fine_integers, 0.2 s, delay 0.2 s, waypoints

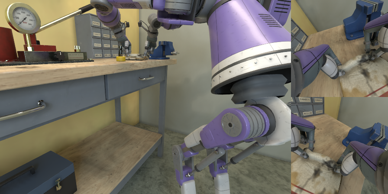R 515 191 924, 3 30 -95, 88 -46 -12, 3, tips 16 27 124, 18 46 124, 6 44 66, -10 41 58. L 569 290 923, -23 -15 -96, -85 51 13, 3, tips 15 -27 124, 18 -46 124, 7 -45 63, -10 -43 56. Camera -492 464 939, 93 -25 -27, -26 -97 1
51527,19082,92361,-24774,-14657,-2626,283,1621,2685,12438,1754,4574,12383,618,4363,6554,-972,4097,5793,56919,29023,92325,14335,-24790,198,343,1495,-2670,12413,1756,-4569,12378,667,-4457,6319,-1011,-4274,5577

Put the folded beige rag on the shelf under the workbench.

51662,19029,96671,-24813,-14667,-2613,0,1831,6178,11127,2378,1805,10656,616,4360,6449,-971,4172,5627,57017,29021,96742,14328,-24813,229,0,1812,-5990,11193,2373,-1873,10708,667,-4359,6446,-1009,-4264,5581
